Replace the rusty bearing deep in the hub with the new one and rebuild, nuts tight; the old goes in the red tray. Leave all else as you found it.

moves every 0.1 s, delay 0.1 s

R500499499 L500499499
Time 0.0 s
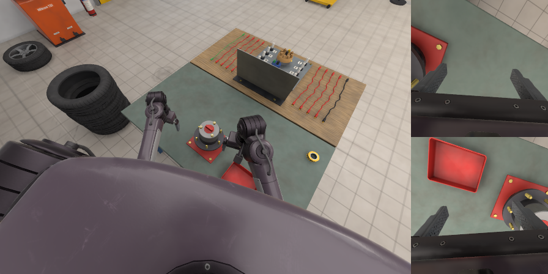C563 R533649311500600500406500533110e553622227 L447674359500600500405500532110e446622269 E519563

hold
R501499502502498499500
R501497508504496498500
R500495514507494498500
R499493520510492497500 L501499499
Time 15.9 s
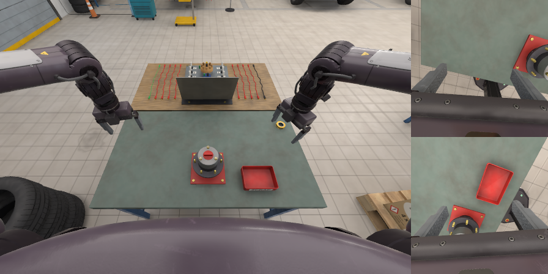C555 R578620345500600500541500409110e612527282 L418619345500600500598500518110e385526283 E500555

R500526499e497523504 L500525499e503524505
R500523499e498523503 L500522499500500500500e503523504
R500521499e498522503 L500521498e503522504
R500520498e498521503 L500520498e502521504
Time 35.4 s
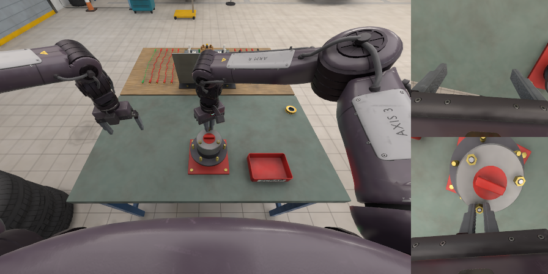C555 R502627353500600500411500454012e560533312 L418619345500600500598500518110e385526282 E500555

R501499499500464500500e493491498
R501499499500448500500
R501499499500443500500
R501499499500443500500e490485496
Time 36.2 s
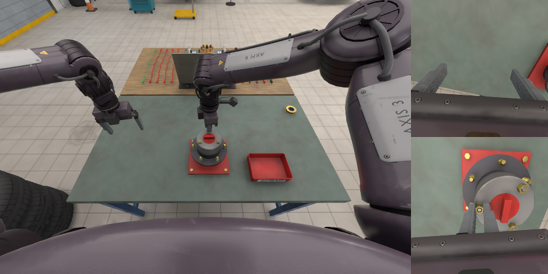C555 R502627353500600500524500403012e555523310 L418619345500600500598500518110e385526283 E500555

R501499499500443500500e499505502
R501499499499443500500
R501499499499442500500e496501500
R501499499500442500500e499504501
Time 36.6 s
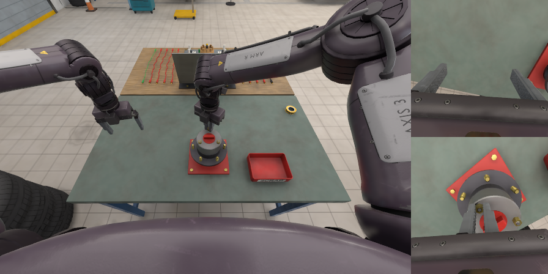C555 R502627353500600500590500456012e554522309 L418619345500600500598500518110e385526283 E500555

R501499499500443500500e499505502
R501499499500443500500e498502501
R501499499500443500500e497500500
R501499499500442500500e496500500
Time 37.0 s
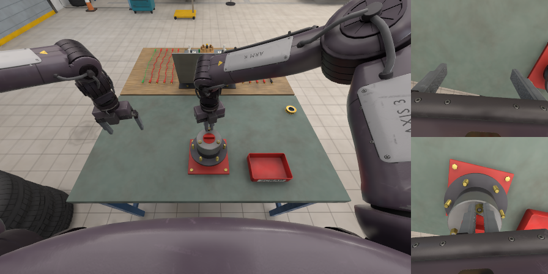C555 R502627353500600500592500540012e555522309 L418619345500600500598500518110e385526282 E500555

R501499499499443500500e497501500
R501499499499443500500e498503501
R501499499500443500500e498503501
R501499499500442500500e497501500
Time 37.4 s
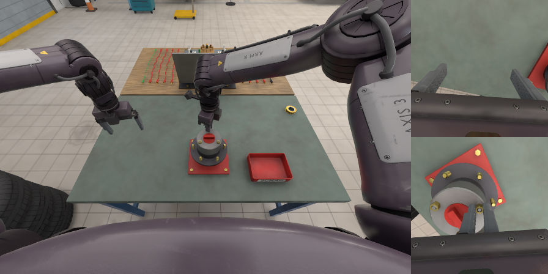C555 R502627353500600500528500596012e554522309 L418619345500600500598500518110e385526283 E500555

R501499499499442500500e496500500
R501499499499443500500
R501499499500443500500
R501499499500455500500
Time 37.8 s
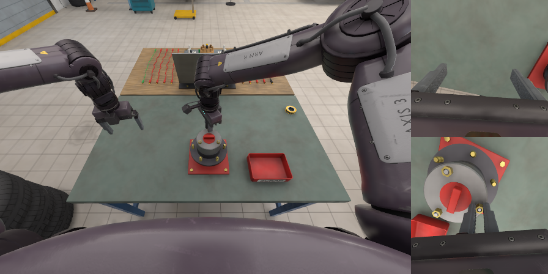C555 R502627353500600500445500583012e553521309 L418619345500600500598500518110e385526283 E500555

R501499499500478500500
hold
hold
R501499499500501500510
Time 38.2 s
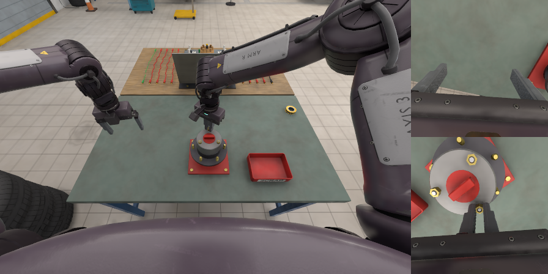C555 R502627353500600500416500554012e551517307 L418619345500600500598500518110e385526283 E500555

R501499499500501500507
hold
hold
R501500498500504500500
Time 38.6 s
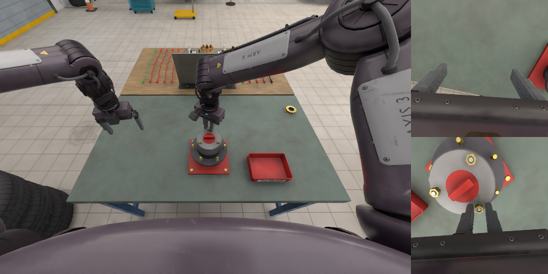C555 R502627353500600500416500554019e551517307 L418619345500600500598500518110e385526283 E500555

R502500498500524500500
R502500498500545500500
R501500499500555500500
R501499499500557500500
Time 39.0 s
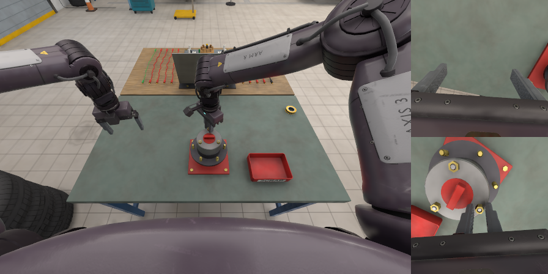C555 R502627353500600500449500586019e553520308 L419619345500600500598500518110e385526283 E500555

R501499499501558500500
R501499499501557500500
R501499498500557500500
R501500498500557500500
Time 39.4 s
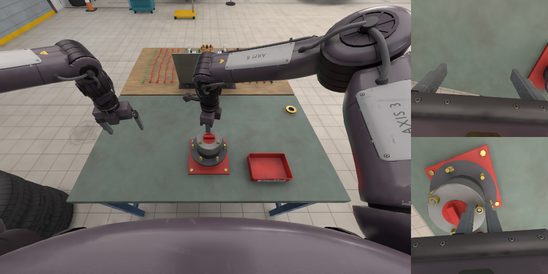C555 R502627353500600500534500594019e558527311 L418619345500600500598500518110e385526282 E500555

R501500499500557500500
R502499499501557500500e502510502
R501499498501557500500e498504501
R500499498500558500500e496503501
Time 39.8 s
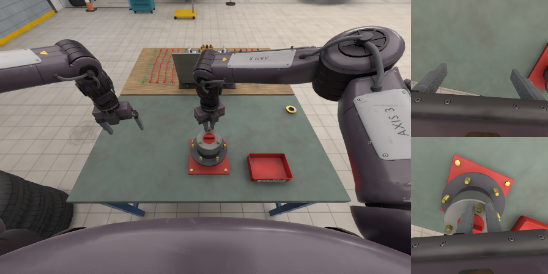C555 R502627353500600500594500535019e560533312 L418619345500600500598500518110e385526282 E500555

R501500499500558500500e496503501
R501500499500557500500e497500500
R501499498500557500500e497500500
R501499498500557500500e497503501
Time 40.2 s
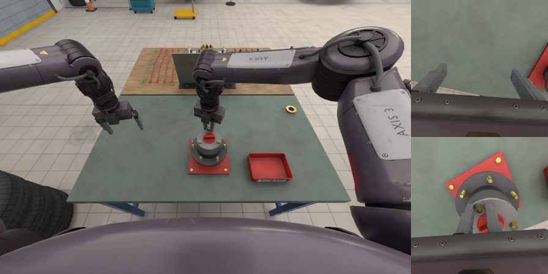C555 R502627353500600500587500450019e560533312 L418619345500600500598500518110e385526282 E500555

R502499499500557500500e496502501
R502499499500557500500e496502501
R501499499500557500500e496503501
R501500498500558500500e496499500
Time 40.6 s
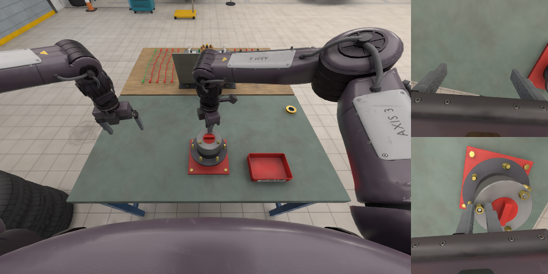C555 R502627353500600500518500402019e560534312 L418619345500600500598500518110e385526282 E500555

R501500498500558500500
R501499499500557499500e496504501
R502499499500557500500e495498500
R501499499501553500481e497499500
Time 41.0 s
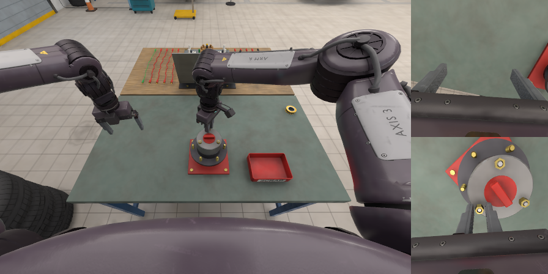C555 R502627353500600500436500423019e560534312 L418619345500600500598500518110e385526282 E500555

R501499498500533500500
R501499498500512500500
hold
R501500499
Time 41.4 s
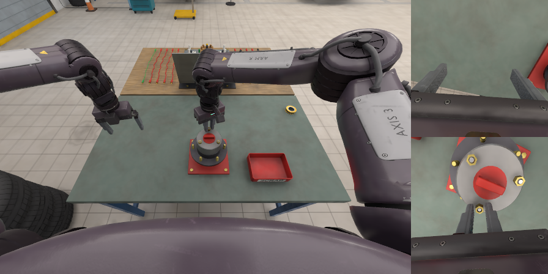C555 R502627353500600500411500454016e560534312 L418619345500600500598500518110e385526282 E500555

hold
R501500499500496500500
R501500499500477500500
R501499499500456500500
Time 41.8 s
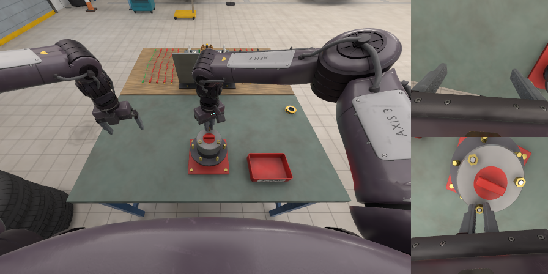C555 R502627353500600500414500448012e560534313 L418619345500600500598500518110e385526283 E500555

R501499499500447500500e492486497
R501499499500445500500
R501499499500445500500
R501498499500445500500e490486496
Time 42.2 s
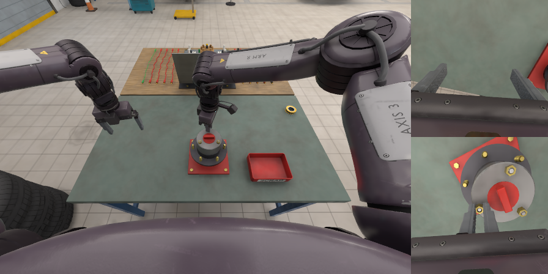C555 R502627353500600500478500403012e558529311 L418619345500600500598500518110e385526283 E500555

R501498499500445500500
R501498499499445500500
R501498499499445500500e494494497
R501498499500445500500e497499499
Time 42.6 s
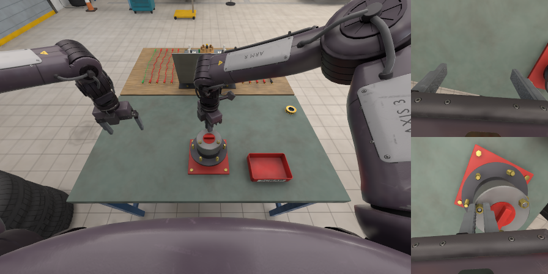C555 R502627353500600500557500418012e555523309 L418619345500600500598500518110e385526283 E500555

R501497499500445500500e498502501
R501497499500445500500e498502501
R501497499500445500500e497500500
R501497499500445500500e497500500
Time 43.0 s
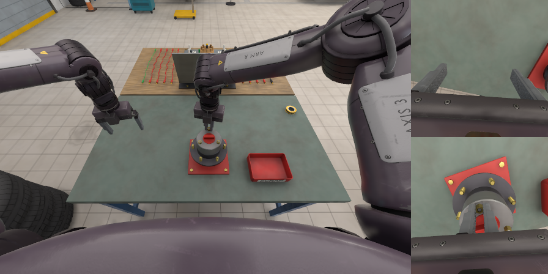C555 R502627353500600500599500488012e555522309 L418619345500600500598500518110e385526282 E500555

R501497499499445500500e498501500
R501496499499445500500e498501500
R501496499500445500500e496500500
R501496499500444501500e497499500
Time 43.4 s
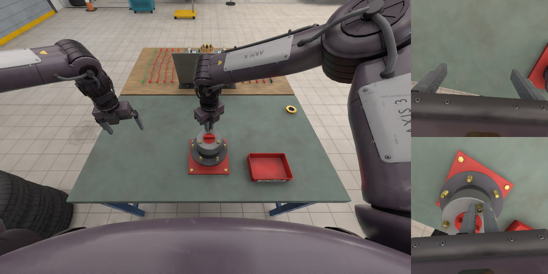C555 R502627353501600500575500566012e554522309 L418619345500600500598500518110e385526282 E500555

R501496499500445501500e498500500
R501496499500449500500e497500500
R502499498500468500500e497502501
R502500498499489500500
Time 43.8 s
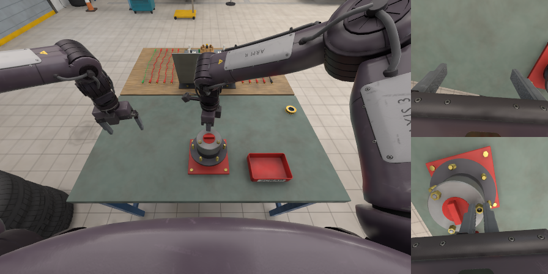C555 R502626353500600501508499600012e554521309 L418619345500600500598500518110e385526283 E500555

hold
R501500499500500500500
R501498499
R501492498
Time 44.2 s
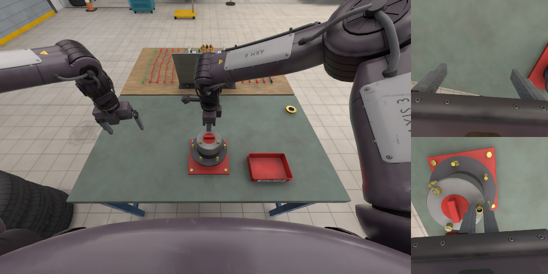C555 R502626353500600500504500600012e554521309 L419619345500600500598500518110e385526282 E500555

R502485498500502500500
R505483500500511500500
R509485502500523500500
R520496506500536500500
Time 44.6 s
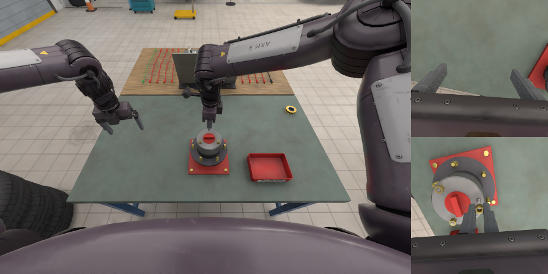C555 R503620354500600500516500599012e556519308 L419619345500600500598500518110e386526283 E500555

R531509510500545500500
R539522514500549500500
R541531515501549500500
R541538514501547499500
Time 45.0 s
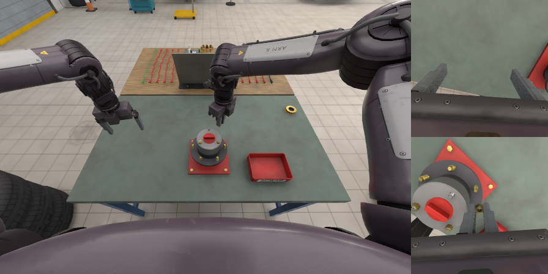C555 R517626359500600500575500566012e565525309 L419619345500600500598500518110e385526283 E500555

R538541513500544499500
R534544511500541500500
R530547510501539500500
R524549508501536500500
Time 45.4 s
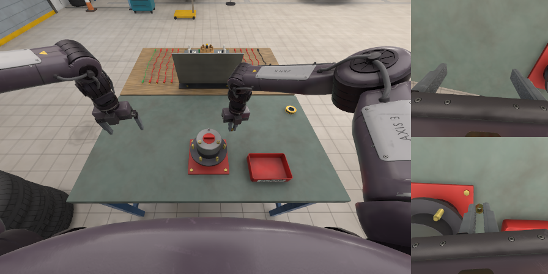C555 R533645365500600499600500506012e573540311 L418619345500600500598500518110e385526282 E500555

R517548506501531500500
R510539502501523500500
R504528500501514500500
R501519499501506500500
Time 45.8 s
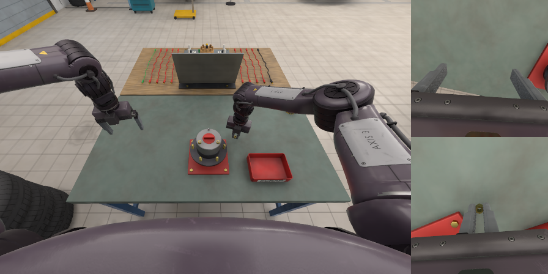C555 R539664367500600500593500464012e573556311 L418619345500600500598500518110e385526282 E500555

R500512499500502500510
R501506498500500500507
hold
hold
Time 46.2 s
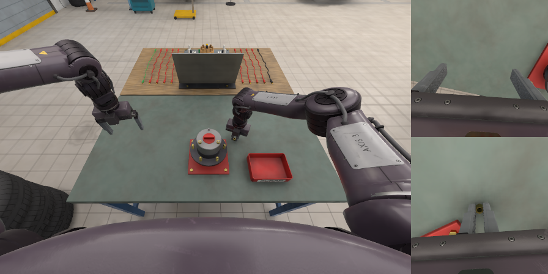C555 R539669368500600500592500461012e571560312 L418619345500600500598500518110e385526282 E500555

hold
hold
hold
hold
hold
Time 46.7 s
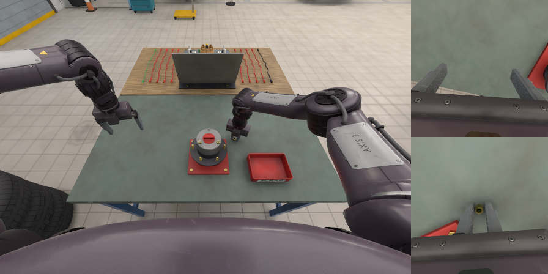C555 R539670367500600500592500462019e571560311 L418619345500600500598500518110e385526282 E500555

R501486499500501500500
R500471499500503500500e504482501
R497456497500509500500e508473499
R494448493500515500500
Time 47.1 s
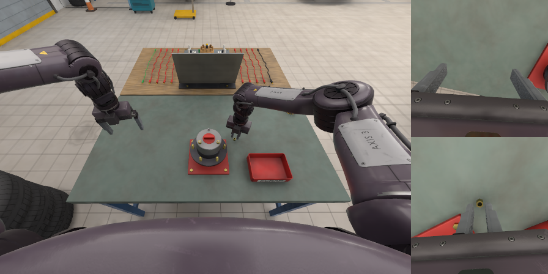C555 R538661367500600500591500458019e573556311 L418619345500600500598500518110e385526282 E500555

R487444489500521500500
R480445484500526500500
R472450480500529500500e497475499
R466456476499531500500e487467500
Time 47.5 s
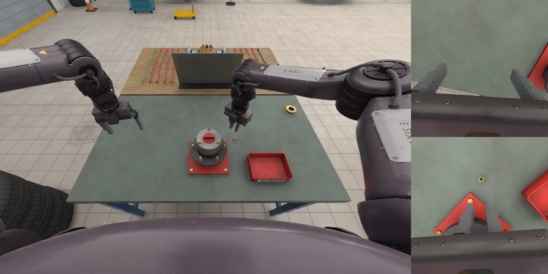C555 R531637362500600501571501430019e579544310 L418619345500600500598500518110e385526282 E500555

R461463472499534500500e480465500
R457469470500537500500e476471500
R455477468500539500500e473479501
R454483467499541500500e470484501
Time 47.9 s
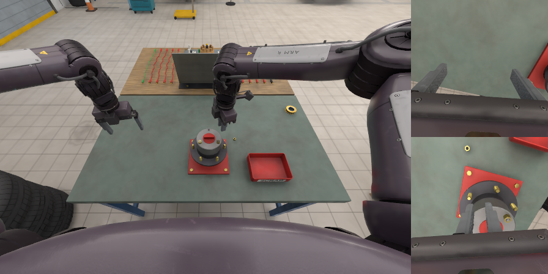C555 R513622351500600501526501404019e573530309 L418619345500600500598500518110e385526282 E500555

R455490468499543500500e469491502
R460496472500543500500e471497502
R474501480500535501500e481503503
R488504490500524501500
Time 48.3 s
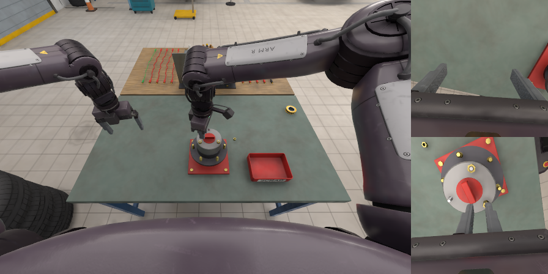C555 R495618338501600500465500406019e561525310 L419619345500600500598500518110e386526283 E500555

R497503496500513500500
R501501499500504500500
hold
R501499498
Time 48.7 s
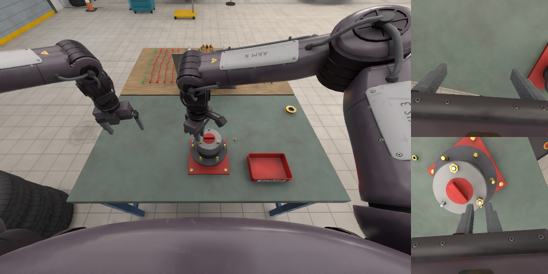C555 R493620337500600500450500413019e558527311 L419619345500600500598500518110e385526283 E500555

R501500498
R501509499
R501517499500501500500
R502518498
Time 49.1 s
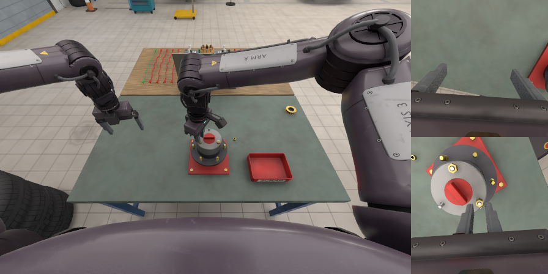C555 R493623337500600500450500413019e558528311 L419619345500600500598500518110e385526283 E500555

R501514499
R501508499
hold
R501499498
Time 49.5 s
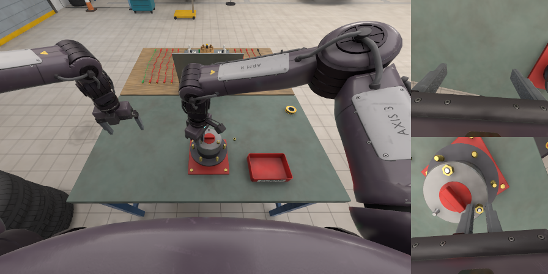C555 R493628336500600500449500414019e557532312 L419619345500600500598500518110e385526282 E500555

R501499498500500501481
hold
R501499499500500500500
R501499499
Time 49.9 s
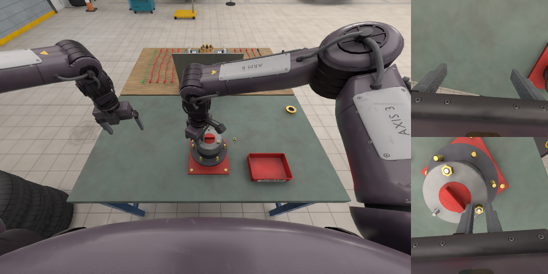C555 R493628336500600500449500414019e558532312 L419619345500600500598500518110e385526283 E500555

hold
hold
hold
hold
R501499498500476500500
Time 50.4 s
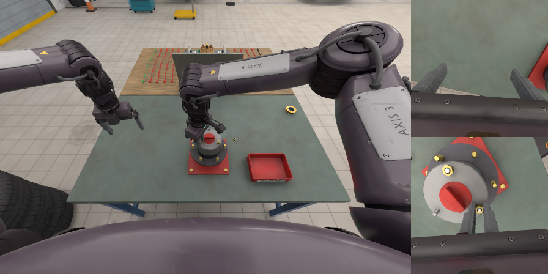C555 R493628336500600500450500414012e558532312 L418619345500600500598500518110e385526282 E500555

R501499498500453500500e493486496
R501499498500445500500
R501499498500445500500
R501499498500444500500e490485495
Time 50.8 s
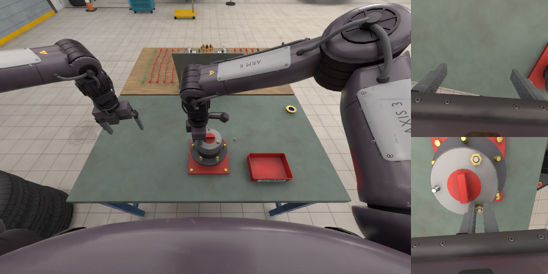C555 R493627336500600500514500401012e556527311 L418619345500600500598500518110e385526282 E500555

R501499498500444500500
R501499499500444500500
R501499499500444500500e488485493
R501499499500445500500
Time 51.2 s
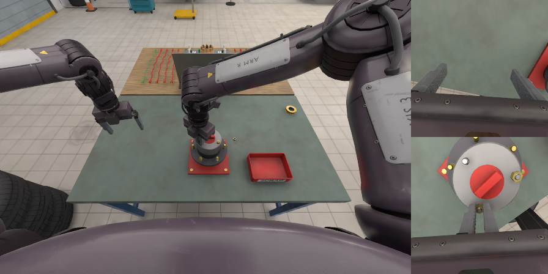C555 R493628336500600500584500445012e552520308 L418619345500600500598500518110e385526282 E500555

R501499499500445500500
R501499499500444500500e491493496
R501499499500444500500e495497498
R501499499500444500500e496499499
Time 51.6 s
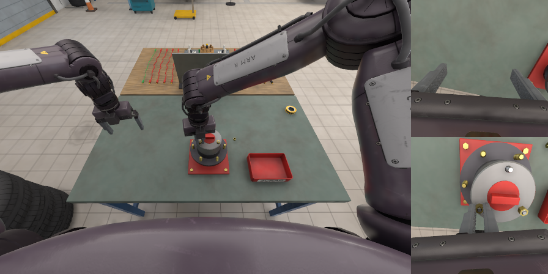C555 R493628337500600500597500526012e548514305 L419619345500600500598500518110e386526283 E500555

R501499499500444500500e497501500
R501499499499444500500e499503501
R501499499499444500500e499503501
R501499499500444500500e497500500
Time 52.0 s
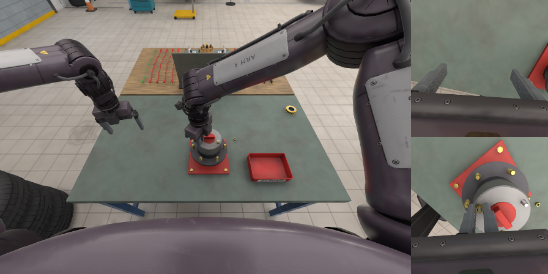C555 R493627336500600500544500590012e548513305 L419619345500600500598500518110e385526283 E500555

R501499499500445500500e497500500
R501499499500445500500e498502501
R501499498500444500500e499502501
R501499498500444500500e496499499
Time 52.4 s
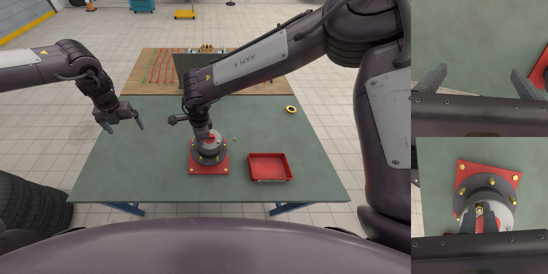C555 R493627336500600500462500593012e548513305 L419619345500600500598500518110e385526283 E500555

R501499499500448500500
R501499499500467500500
hold
hold
